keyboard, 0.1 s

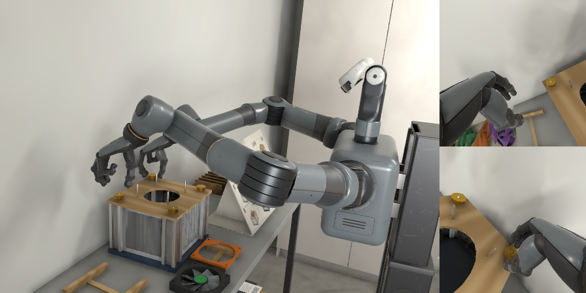R -194 498 1289, 1 100 1, -98 1 20, 34, tips 16 21 123, 26 71 124, 6 72 124, -13 40 61. L -244 414 1007, 0 100 1, 98 0 -22, 44, tips 17 -17 123, 26 -77 124, 6 -77 125, -13 -40 67. Base. Camera 697, 2 29 96, 100 -6 0

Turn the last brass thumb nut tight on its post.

R> q11 x1 thumb 1 0 -1 ring 0 0 1
